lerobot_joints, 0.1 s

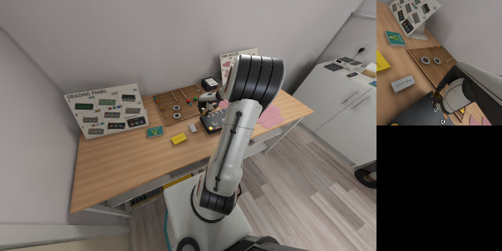R joints 39 20 111 40 52 -116, 558 -234 78, 1 2 -100, 91 42 2, 8, tips 22 45 177, 22 87 178, 9 62 94, -14 59 84, -30 58 76. Torso joints 471. Base. Camera 11 125 732, 58 -25 -78, -40 -92 0
{"j1.pos": 39.4, "j2.pos": 20.4, "j3.pos": 111.1, "j4.pos": 39.9, "j5.pos": 51.6, "j6.pos": -116.1, "grip.pos": 6, "thumb_x.pos": 21.6, "thumb_y.pos": 45.5, "thumb_z.pos": 177.0, "index_x.pos": 22.3, "index_y.pos": 86.8, "index_z.pos": 178.4, "middle_x.pos": 9.1, "middle_y.pos": 62.5, "middle_z.pos": 94.1, "ring_x.pos": -14.4, "ring_y.pos": 59.3, "ring_z.pos": 84.1, "little_x.pos": -30.4, "little_y.pos": 57.7, "little_z.pos": 76.3, "t1.pos": 470.8, "forward.pos": 0.0, "left.pos": 0.0, "turn_left.pos": 0.0}

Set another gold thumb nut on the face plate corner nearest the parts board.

{"j1.pos": 39.3, "j2.pos": 19.9, "j3.pos": 112.1, "j4.pos": 40.6, "j5.pos": 51.1, "j6.pos": -116.4, "grip.pos": 0, "thumb_x.pos": 22.2, "thumb_y.pos": 50.5, "thumb_z.pos": 175.5, "index_x.pos": 22.8, "index_y.pos": 81.7, "index_z.pos": 177.1, "middle_x.pos": 9.1, "middle_y.pos": 62.4, "middle_z.pos": 93.9, "ring_x.pos": -14.8, "ring_y.pos": 59.7, "ring_z.pos": 83.9, "little_x.pos": -30.2, "little_y.pos": 57.6, "little_z.pos": 77.0, "t1.pos": 470.8, "forward.pos": 0.0, "left.pos": 0.0, "turn_left.pos": 0.0}
